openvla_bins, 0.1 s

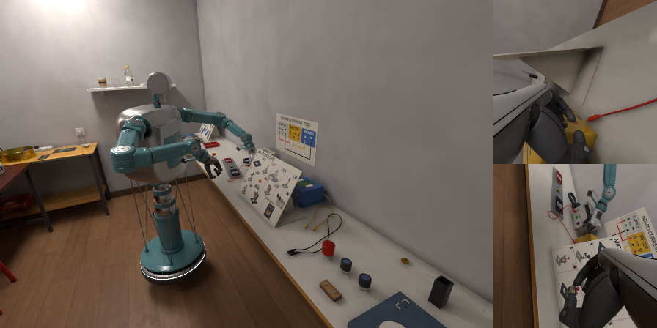R -149 70 1211, 33 92 19, 46 -33 82, 8, tips 17 30 107, 18 63 108, 6 44 74. L 72 25 1632, 37 85 37, -14 -35 93, 9, tips 18 -30 107, 18 -64 108, 6 -44 74. Base. Camera 698, -4 -93 -36

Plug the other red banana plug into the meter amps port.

128 128 128 128 128 128 21 128 128 128 128 128 128 128 128 128 134 136 120 130 136 127 24 128 128 128 128 128 128 128 128 128 128 128 128
